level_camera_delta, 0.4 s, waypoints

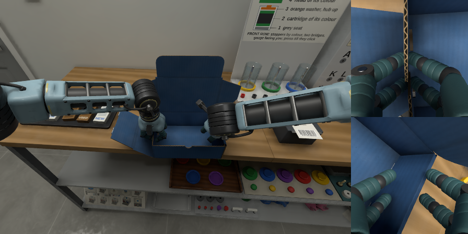R 148 433 402, 19 76 62, 72 -54 44, 36, tips 18 -24 130, 19 28 130, -19 21 129, -19 -34 131. L -74 478 395, 2 98 21, 100 0 -8, 0, tips 19 3 130, 19 -9 130, -19 -5 128, -19 7 130. Base. Camera 1350, 0 70 72, 100 0 0

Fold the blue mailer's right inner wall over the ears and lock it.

R508502506506541546508t500494501i500502501m500509502r500507499 L500504500500500500501t499478486i500535476m500528481r500468477 B500500500
